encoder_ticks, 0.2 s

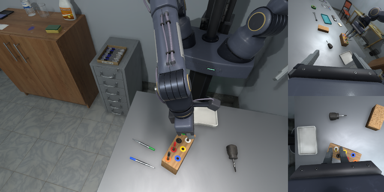R joints -21 66 -1 57 3 63 94, 573 72 119, -10 33 -94, 96 29 0, 22. L joints 45 2 -11 134 68 55 59, 352 321 220, 73 -45 -51, -30 -88 36, 110. Torso joints 519. Camera 888 74 632, -57 -32 -75, -45 89 -3
1809,2796,2037,2700,2077,2760,3114,22,2563,2068,1917,3569,2824,2670,2724,110,519

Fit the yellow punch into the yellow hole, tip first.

1813,2814,2035,2708,2074,2732,3102,22,2563,2068,1917,3569,2824,2670,2724,110,519
